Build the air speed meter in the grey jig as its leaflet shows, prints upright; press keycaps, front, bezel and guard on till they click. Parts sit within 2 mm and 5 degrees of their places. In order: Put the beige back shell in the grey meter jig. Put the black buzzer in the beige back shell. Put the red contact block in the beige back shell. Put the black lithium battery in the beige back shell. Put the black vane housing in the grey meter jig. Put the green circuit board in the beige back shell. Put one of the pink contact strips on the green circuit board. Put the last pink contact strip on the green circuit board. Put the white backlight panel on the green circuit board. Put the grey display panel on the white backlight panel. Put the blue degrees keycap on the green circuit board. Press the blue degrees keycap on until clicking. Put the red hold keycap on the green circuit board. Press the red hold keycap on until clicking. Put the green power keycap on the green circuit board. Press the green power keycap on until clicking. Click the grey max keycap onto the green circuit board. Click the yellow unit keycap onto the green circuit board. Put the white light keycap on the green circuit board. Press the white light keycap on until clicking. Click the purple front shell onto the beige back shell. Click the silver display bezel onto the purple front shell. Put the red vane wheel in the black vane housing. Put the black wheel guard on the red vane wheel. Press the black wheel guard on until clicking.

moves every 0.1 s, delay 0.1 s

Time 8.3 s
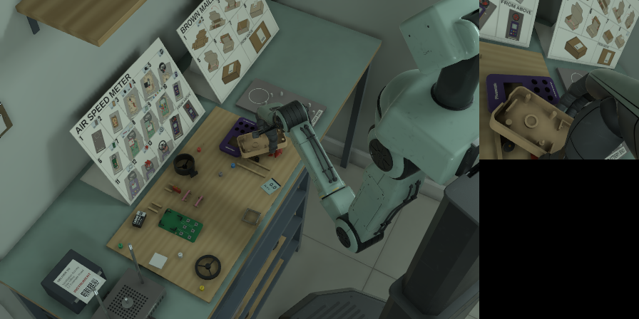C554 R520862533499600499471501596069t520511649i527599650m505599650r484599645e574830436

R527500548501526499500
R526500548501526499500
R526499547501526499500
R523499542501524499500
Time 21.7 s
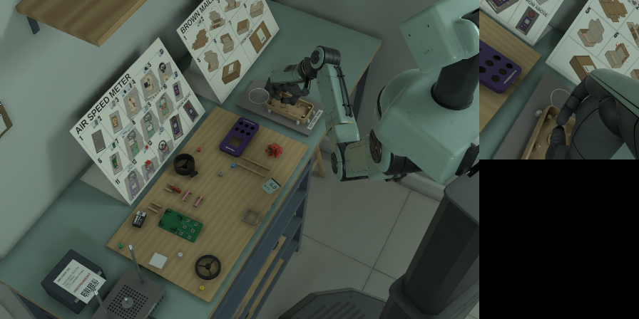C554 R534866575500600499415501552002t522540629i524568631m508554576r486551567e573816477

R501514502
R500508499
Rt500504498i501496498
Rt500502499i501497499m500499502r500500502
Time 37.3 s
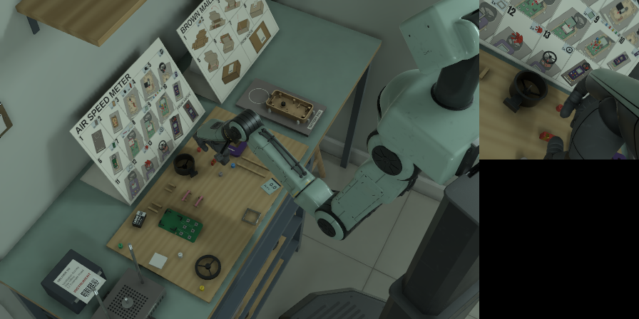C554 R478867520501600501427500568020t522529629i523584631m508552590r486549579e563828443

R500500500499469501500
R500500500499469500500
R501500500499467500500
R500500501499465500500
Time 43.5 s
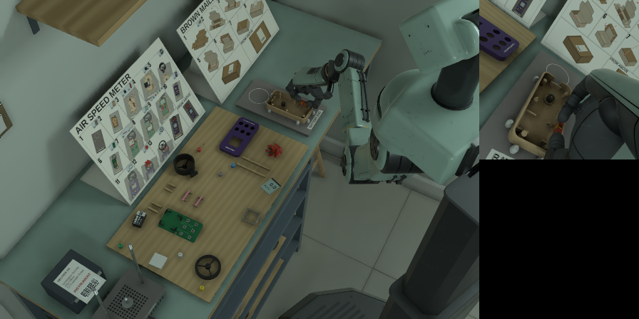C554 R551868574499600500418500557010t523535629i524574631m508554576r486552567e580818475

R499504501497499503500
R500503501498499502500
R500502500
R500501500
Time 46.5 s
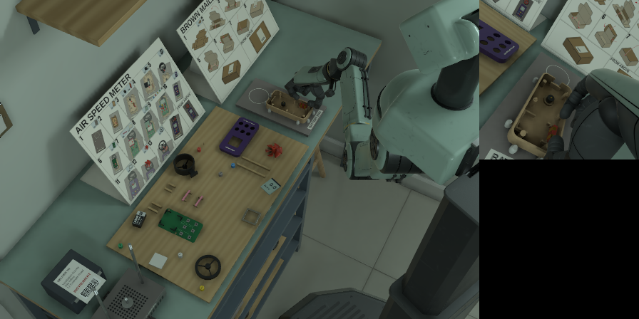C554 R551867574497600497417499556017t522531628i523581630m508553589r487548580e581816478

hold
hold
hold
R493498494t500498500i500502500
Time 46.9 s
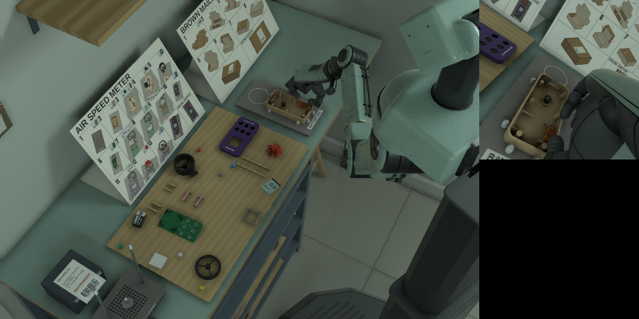C554 R551867575497600497417499556017t522531628i523581630m508553589r487548580e581816478

R484497486
R474498477500499500500
R466500470500498500500
R459501465500498500500
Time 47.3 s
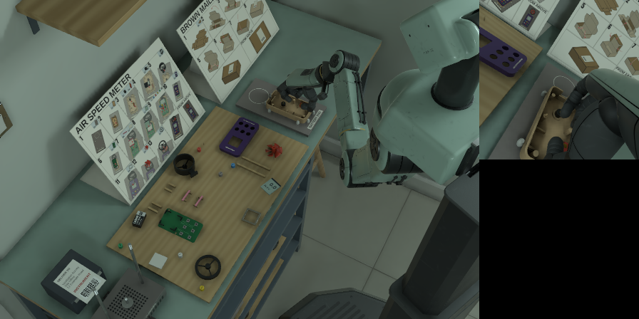C554 R542866567497600497416499555020t522529628i523583630m508553589r487548580e578819473

R455501463500498500500
R454500461500498500500
R454500461500497500500
R455500461500497500500
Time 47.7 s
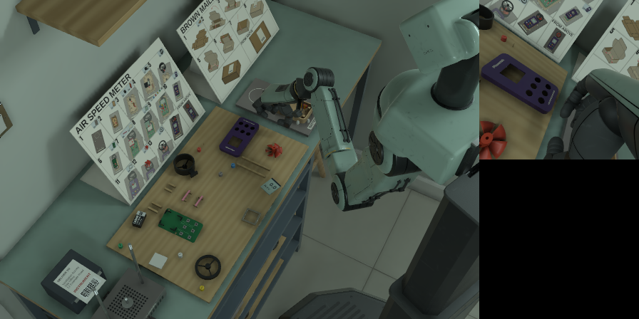C554 R523866551497600498415499552020t522529628i523583630m508553589r487548580e573824460

R455500461500498500500
R455500461500498500500
R454500461500498500500
R454501461500497500500
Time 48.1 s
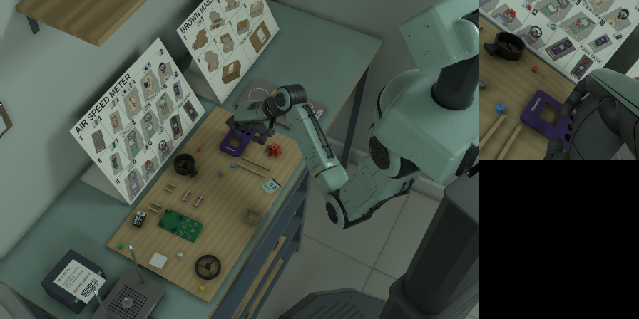C554 R505866536498600498413499549020t522529628i523583630m508553589r487548580e569827449

R455500461
R455500461500498501500
R454500461500497501500
R454500461
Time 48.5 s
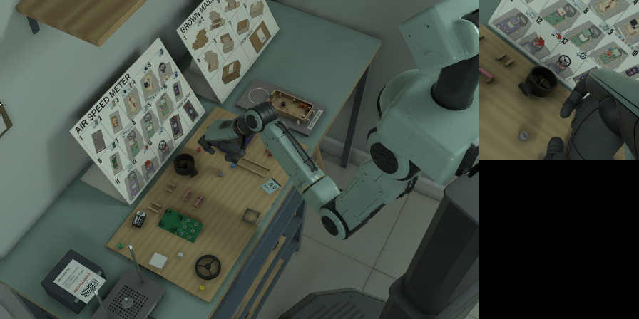C554 R482866516499600499411500546020t522529628i523583630m508553589r487548580e566828443

R454500461500498500500
R454499462500497500500
R455500462500497501500
R455500461500498501500
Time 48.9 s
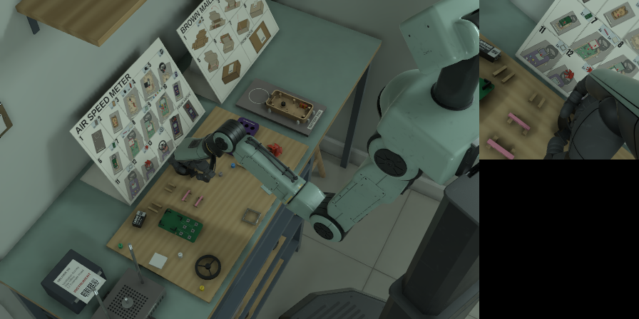C554 R461866498500600499410500543020t522529628i523583630m508553589r487548580e559827441

R455500461500498500500
R455499461501497500500
R456500462
R460500466500498501500
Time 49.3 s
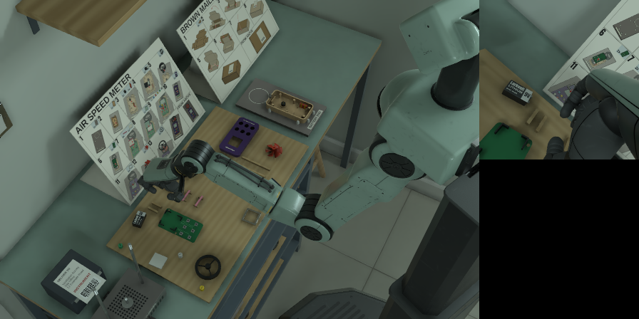C554 R440866481501600500408500540020t522529628i523583630m508553589r487548580e549825439

R467500472
R478504482500499501500
R487507490500499501500
R495505495
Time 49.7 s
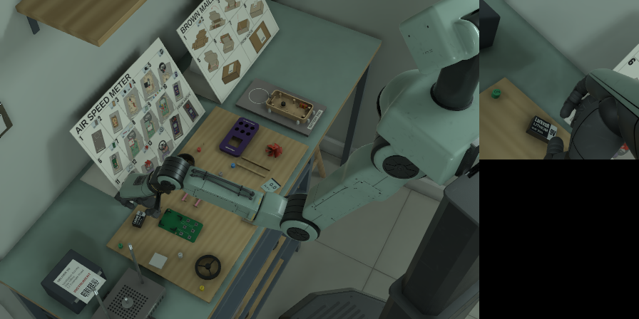C554 R427867470500600500407500538020t522529628i523583630m508553589r487548580e539821438

hold
hold
hold
R499503497
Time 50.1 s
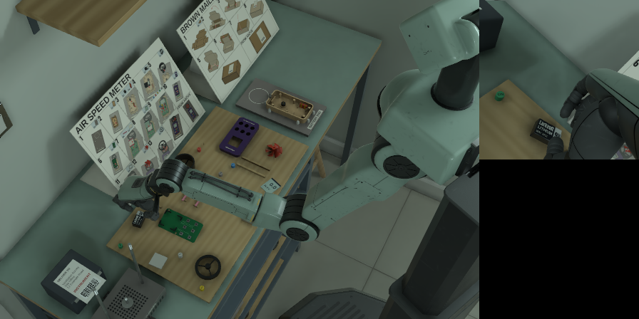C554 R427868469500600500407500538020t522529628i523583630m508553589r487548580e538821437

R498506494
R498509495
R499510498
R500509500
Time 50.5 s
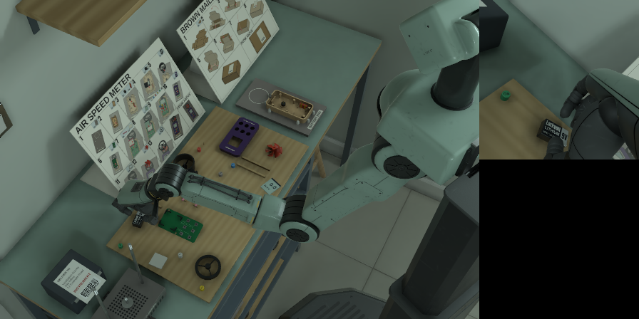C554 R426871468500600500407500538020t522529628i523583630m508553589r487548580e538821437

R501507500
hold
R500501500
hold
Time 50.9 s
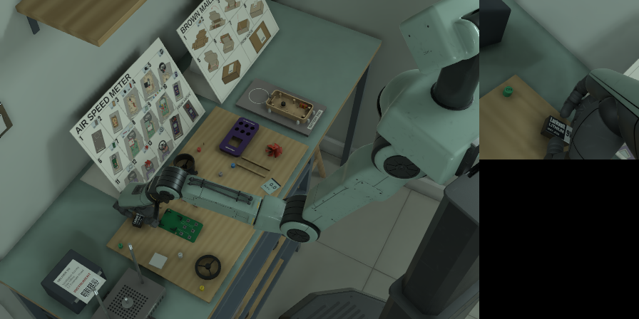C554 R426874468500600500407500538020t522529628i523583630m508553589r487548580e539821437

hold
Rt500502500i500498500
Rt500505500i500495500
hold
Ri501495500
Rt500502500i501495500
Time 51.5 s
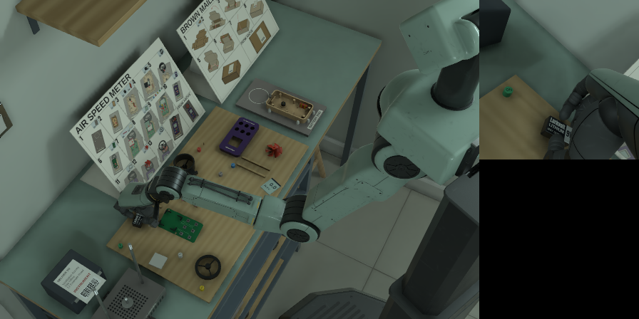C554 R426874468500600500407500538014t522533628i523579630m508553589r487548580e539821437

Ri501495500
Rt500502500i501495500
Rt500499500i500499500
Rt500502499i500498498m500500499r500500498
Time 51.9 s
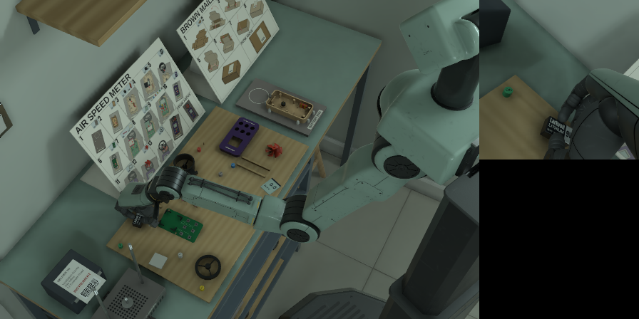C554 R426874468500600500407500538010t522534629i524574631m508553589r487548580e539821437

Rt500503499i500497498m500500496r500500496
R500499500t500504499i500496499
R500494500i501495498m500500496r500500496
R501488501t500504498i501494497m500500496r500500497
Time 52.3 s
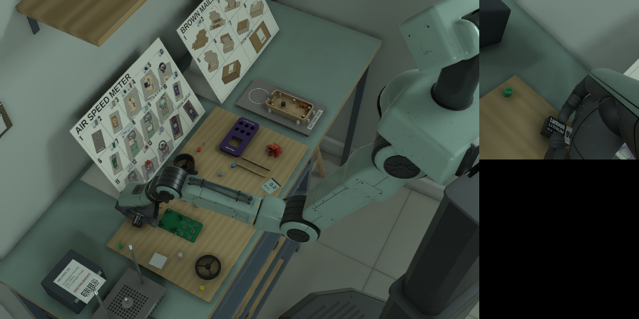C554 R426873468500600500407500538010t522535629i524575631m508553586r487548577e539821437

R506480505500501500500t500506498i501493497m500500496r500500497
R513476511t500506497m500500496r500501497
R527481523500501500500
R540490533500502499500i501493497m500500496r500501497
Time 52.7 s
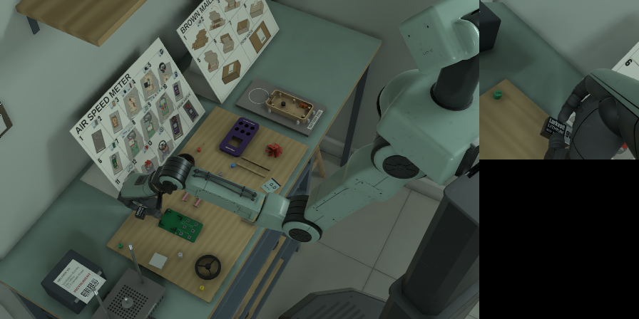C554 R429866470499600500408499539010t522535629i524574631m508553581r487549572e540822437

R546496538500503499500
R546499539m500501497r500501497
R546500539500502500500
R546500539500503499500
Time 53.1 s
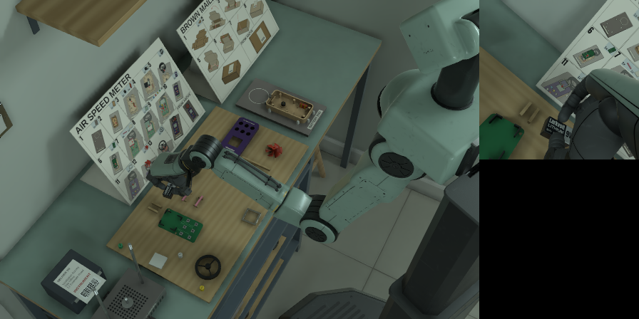C554 R450863488499600500409499542010t522535629i524574631m508553576r486550569e552826439

R546501538500503499500r500502499
R546501538500502499500
R546500538500502499500
R546500538500503499500
